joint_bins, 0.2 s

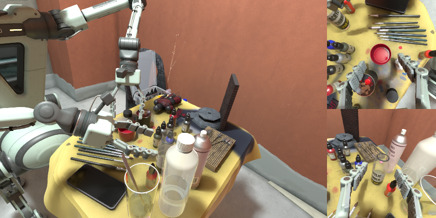R joints 80 25 -91 91 -139 24 -137, 695 129 121, 59 70 -39, 77 -64 0, 72. L joints -44 122 35 122 100 -42 6, 515 205 82, 29 -30 -91, -71 -71 1, 83. Torso joints 230. Camera 932 -146 461, -50 68 -53, 76 64 10

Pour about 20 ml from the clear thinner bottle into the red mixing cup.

127 117 126 113 129 123 126 159 114 134 130 124 119 137 135 182 129
